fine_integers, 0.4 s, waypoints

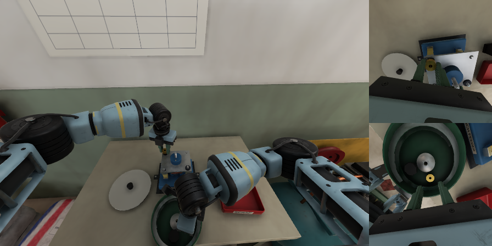R 261 -28 91, 1 -1 -100, 94 -33 1, 39. L 517 74 161, 0 0 -100, -34 -94 0, 25. Base. Camera 117 -4 624, 80 -4 -60, -4 -100 0
26077,-2815,9060,25468,18110,-22,3881,51734,7356,16105,-30921,5394,-4,2502,0,0,0

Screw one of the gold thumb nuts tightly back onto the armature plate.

26030,-2817,9052,25584,17992,-4,3880,51866,7344,15973,-28825,12447,-2,3502,55,0,4
